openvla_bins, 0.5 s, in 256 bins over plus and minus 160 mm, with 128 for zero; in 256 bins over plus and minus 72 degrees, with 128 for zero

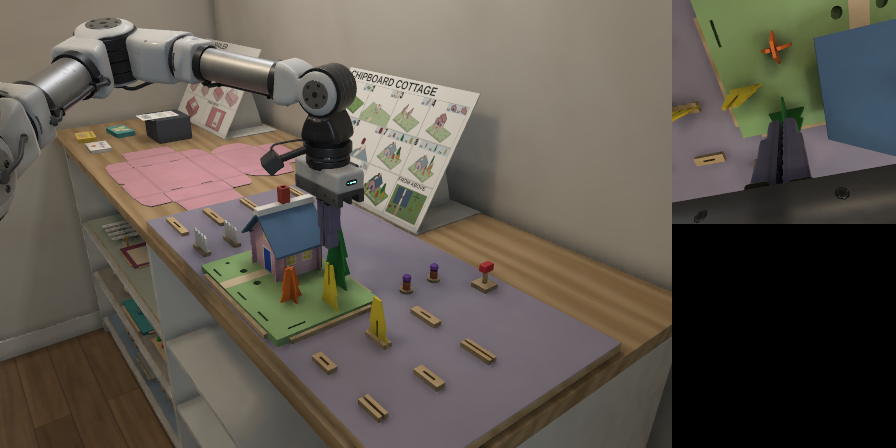R -10 22 836, 1 91 41, -58 -33 74, 2. Base. Camera 481, -1 -91 -42

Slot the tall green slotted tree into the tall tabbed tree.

128 135 131 128 128 128 0 128 128 128
